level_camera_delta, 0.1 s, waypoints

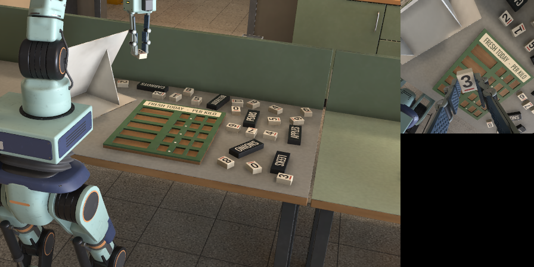R -171 592 1807, 2 99 -13, 74 7 66, 31. Base. Camera 850, 3 45 89, 100 -6 0

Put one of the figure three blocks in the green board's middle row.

R559567444501558502469 B501500500
